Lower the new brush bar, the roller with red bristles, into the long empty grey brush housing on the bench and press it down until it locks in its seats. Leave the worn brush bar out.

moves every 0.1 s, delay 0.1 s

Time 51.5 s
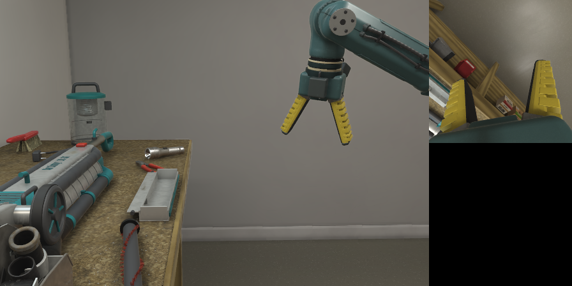C512 R552542444497599516589510456092e622512420

hold
R496498499500499500500
R489496497500497501500
R478493493499495502500
R469490490499493503500
R460485487499490505500
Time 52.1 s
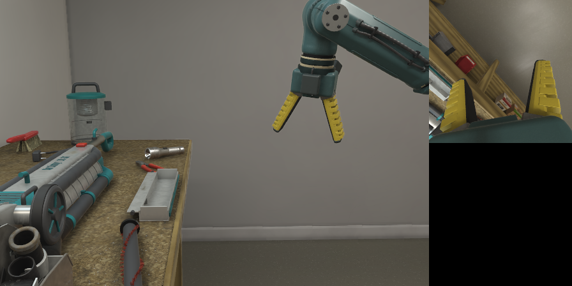C512 R546540442494599515591511461092e618511420

R454483485498488505500
R451483484498488505500
R450482484498488506500
R450483484498488506500
R449482484498488506500
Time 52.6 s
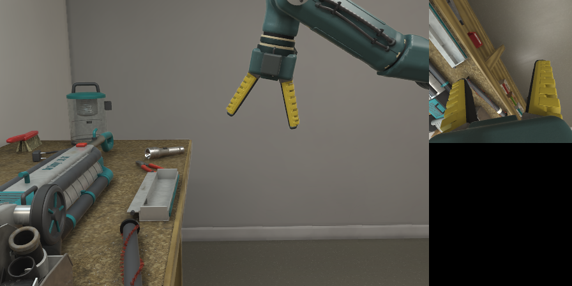C512 R521531434483598510596519480092e600505418

R450482484498488506500
R450483484498487506500
R450483485498487506500
R450482484498488506500
R453483485498489506500
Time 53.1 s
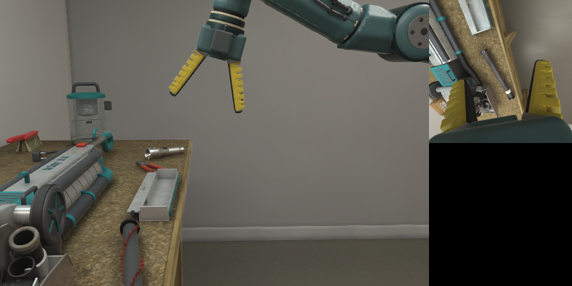C512 R494521426473596501596527502092e581492416

R458485486498490506500
R467489490499492505500
R476492492499494503500
R486496496499496502500
R494499499
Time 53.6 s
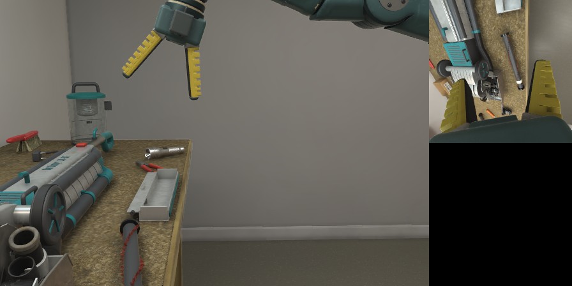C512 R476515420467594494593533516092e568478415

R499501500
hold
hold
R500502500
R500506500e501506500
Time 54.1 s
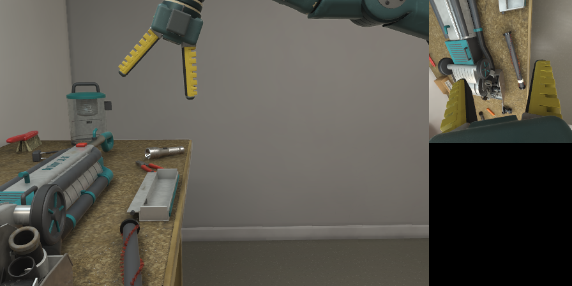C512 R475515420466594494593534516092e567477415

R500512500e501512500
R501518500e501517500
R500523500e501520500
R500522500e501520500
R500518500e500518500
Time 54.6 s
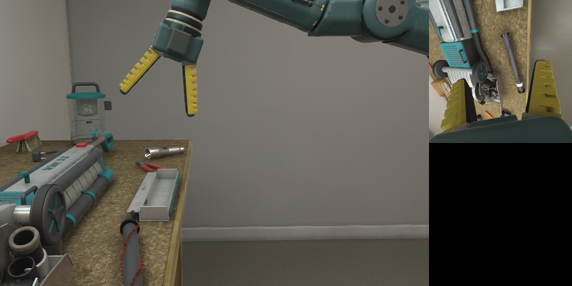C512 R476524420467594494593534516092e568484415

R500516500e500517500
R500516500e500516500
R500514500e500515500
R499514500e500515500
R500516500e500516500
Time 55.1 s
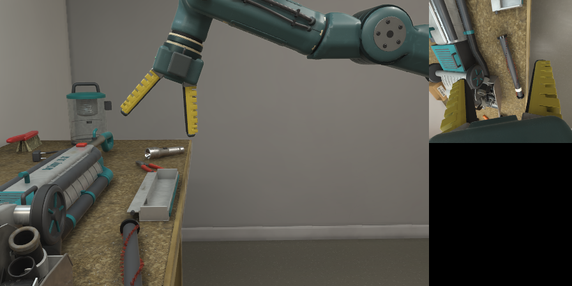C512 R476532420466594494593534516092e568493415

R500516500e500516499
R500516500e500516500
R500515500e500516499
R500516500e500516500
R500515500e500516499
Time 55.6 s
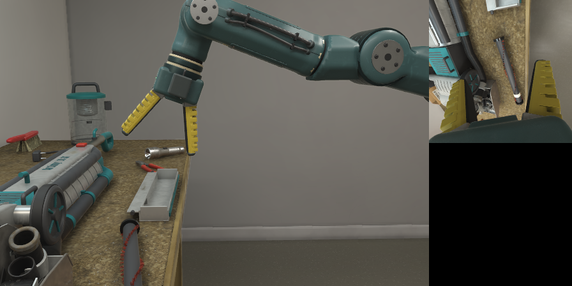C512 R476541420466594494593534516092e568502415

R500516500e500516500
R500515500e500515499
R500514500e500514499
R500514500e500514499
R500515500e500514499
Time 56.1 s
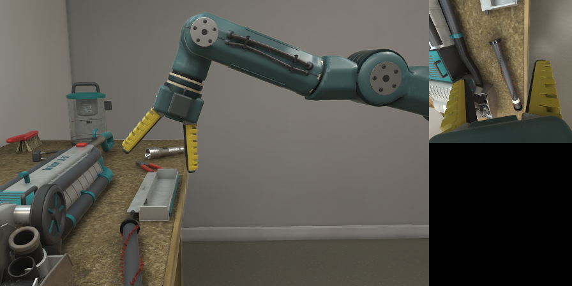C512 R475549420466594494593534516092e568510415

R500513500e500513499
R500512500e500513499
R500513500e500514499
R500514500e500514499
R500513500e500513499
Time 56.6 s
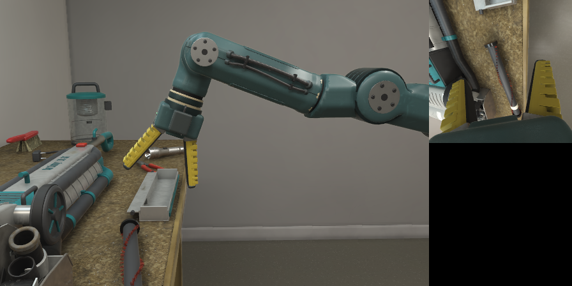C512 R476556420466594494593534516092e568518415

R500510500e500511499
R500506500e499508499
Re499504499
hold
hold
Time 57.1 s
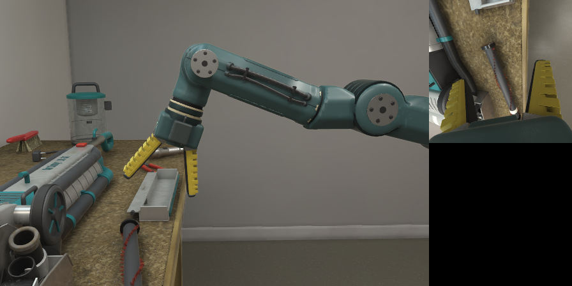C512 R475560420466594494593534516092e567523415

hold
R496507500500499501460
R491514500500498503460
R486521501499497504460
R483524501499496505500
R484521501499497505500
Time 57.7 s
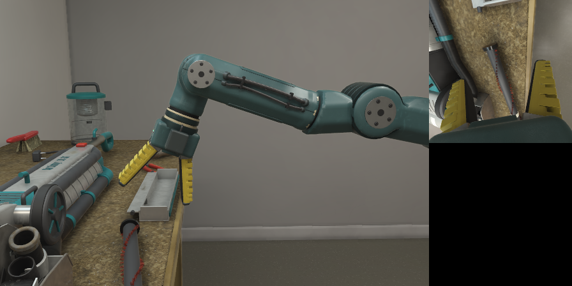C512 R472565420464593492591537519092e566524415

R489516500499498504500
R494508500500499502460
R498503500500499501460
R499500500500500501466
hold
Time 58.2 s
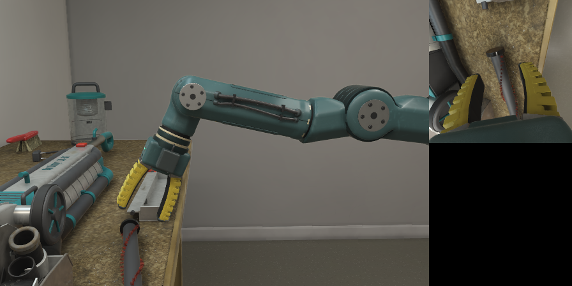C512 R467571420459591490588542522053e565525416

hold
hold
hold
R497506498
R494512496
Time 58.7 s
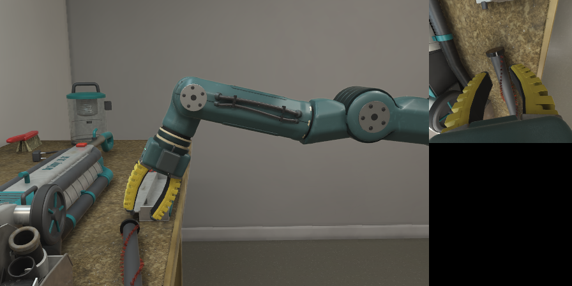C512 R467572420459591490588542521034e565526416

R493515495
R493514496
R494513498
R495512498
R495512499
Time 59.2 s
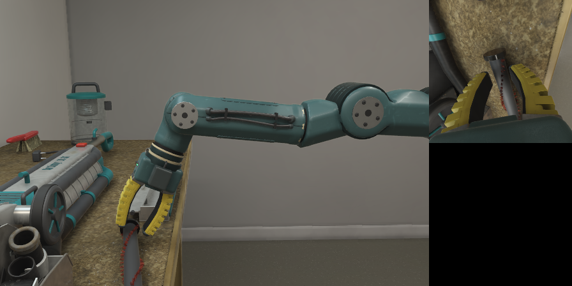C512 R463579418459591490588542521034e562524415

R495510499
R497506499
hold
hold
R500499500500500500466
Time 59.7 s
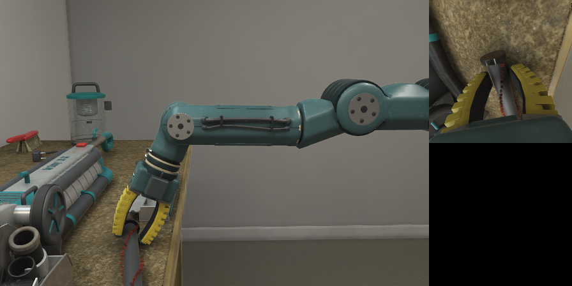C512 R462583417459591490588542521034e560522414

hold
R500500500
hold
hold
hold
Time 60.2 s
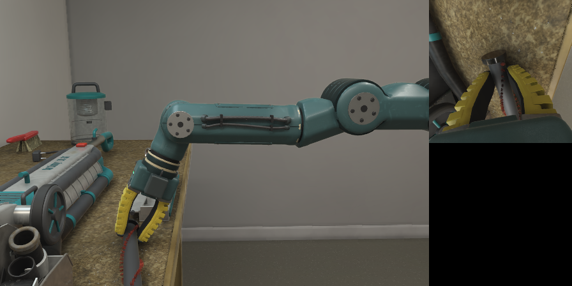C512 R462582417459591490588542521021e560522414

hold
hold
R500503500500500500516
hold
hold
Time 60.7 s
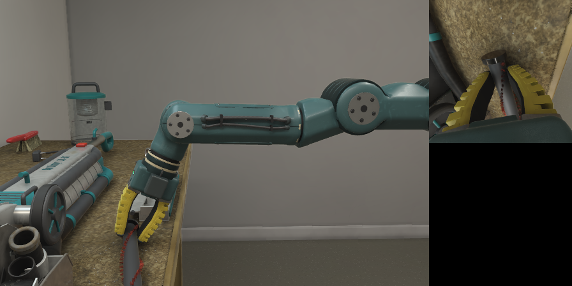C512 R462583417459591490588542521025e560522414

hold
hold
R499501500
R499502500
Re500504500
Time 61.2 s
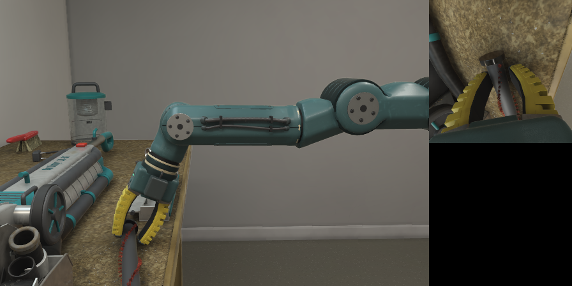C512 R462583417459591490588542521031e559522414

hold
hold
hold
R500501500500500500468
hold
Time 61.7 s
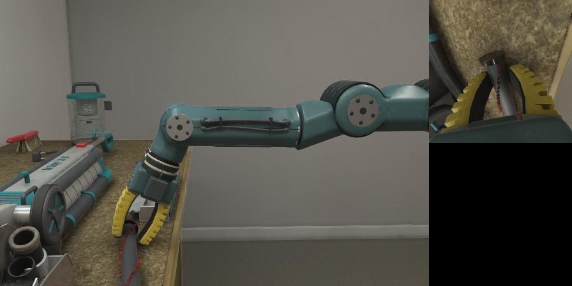C512 R462583417459591490588542521031e559523414

hold
hold
hold
R501502500
hold
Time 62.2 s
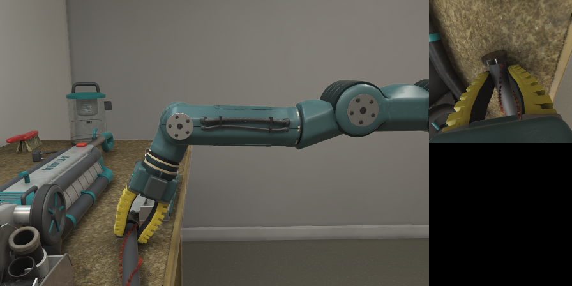C512 R461583417459591490588542521022e559523414

hold
R502495501
R503488501
R503481500
R504478500500502499500
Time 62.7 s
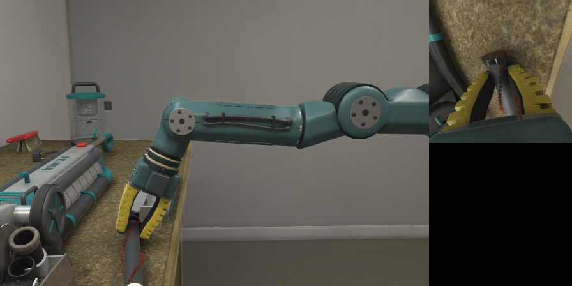C512 R462580418459591490588542522022e560524414

R508474500500506497500
R510468500500509496500
R512463500500511495500
R513462500500511494500
R511468501500509495500
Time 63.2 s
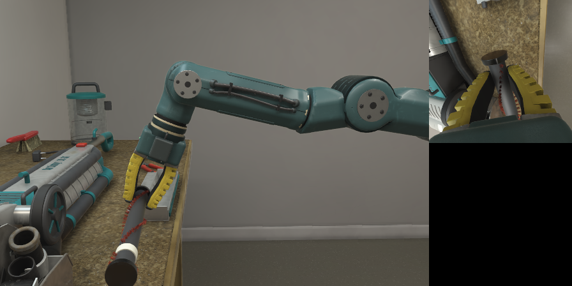C512 R467564418463593496592537509022e563521413

R507478501500506497500
R504489500500503498500
hold
hold
hold
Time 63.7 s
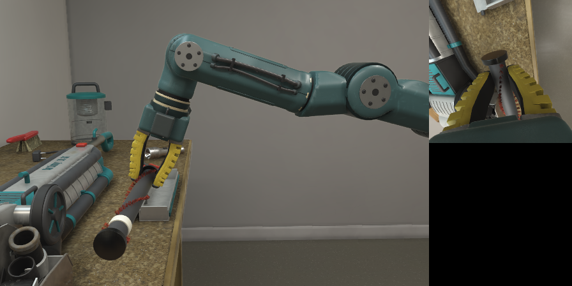C512 R470556418467594500594533502022e562515412

hold
B500495500
B500486500
B500475500
R500500502 B500464500
B500455500
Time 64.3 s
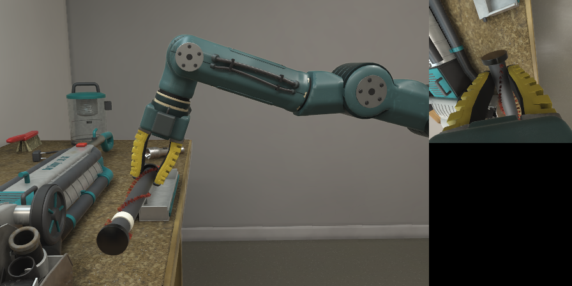C512 R470556423467594500594533502022e562515417

B500448500
B500442500
B500437500
B500433500
B500431500
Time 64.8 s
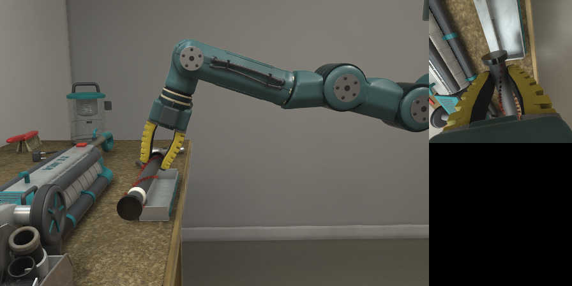C512 R469556452467594500594533502022e561516446

B500432500
B500433500
B501436500
B501441500
B500448500
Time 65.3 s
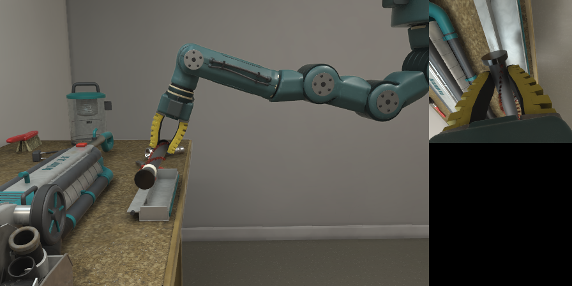C512 R468556488467594500594533502022e560516482

B499455500
B500463500
B501473500
B500483500
hold
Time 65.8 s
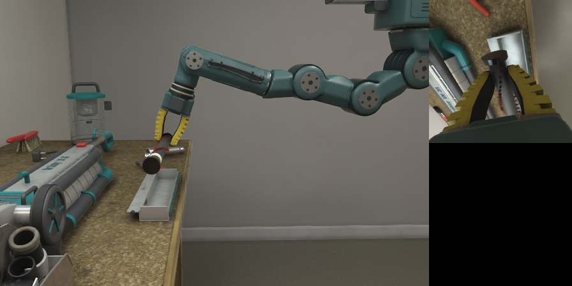C512 R467556511467594500594533502022e559516505

hold
hold
hold
hold
hold
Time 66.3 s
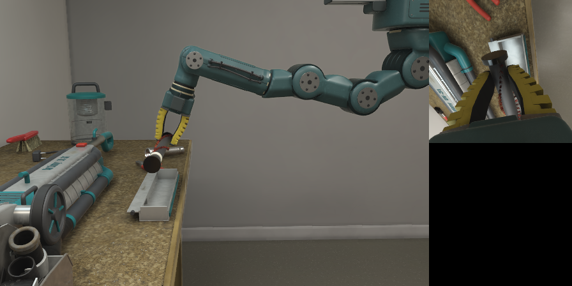C512 R467556512467594500594533502022e559516506

R499504501500500502500
R498509502501499505500
R497517504502499509500
R496521505503499513500
R496524506503499514500
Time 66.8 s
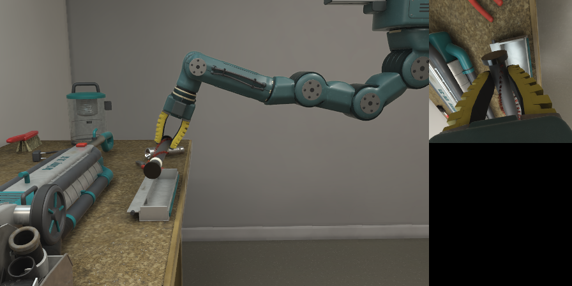C512 R466560513460592501592540504022e562522506

R496522506503498514500
R496517505503499511500
R498512503502499507500
R498505501501499504500
hold
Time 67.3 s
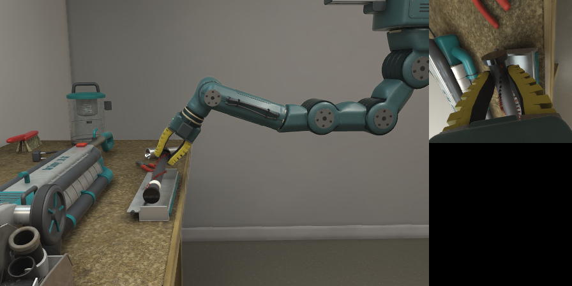C512 R464570516442582505582557508022e570539507

hold
hold
R500505500499501500500
R501510499
R501512499499500500500
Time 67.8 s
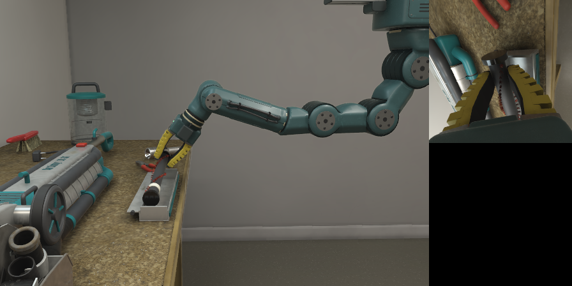C512 R464572516441581505581558508022e571540507

R500510500
R500509501499500500500
R501507500
R500504499
R500503499500500500517
